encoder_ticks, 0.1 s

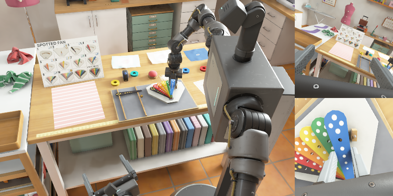R joints 43 89 -92 110 -44 -18 22, 239 -570 72, 0 -4 -100, -99 12 0, 28. L joints 15 59 18 108 -60 31 -110, 509 377 474, 52 -85 -9, -85 -52 9, 110. Torso joints 909. Camera 372 832 1152, 2 -76 -65, -100 -3 1
2543,3058,1001,3304,1542,1840,2299,28,2216,2719,2254,3273,1368,2397,795,110,909

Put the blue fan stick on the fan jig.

2538,3053,998,3299,1550,1838,2296,0,2216,2719,2254,3273,1368,2397,795,110,909
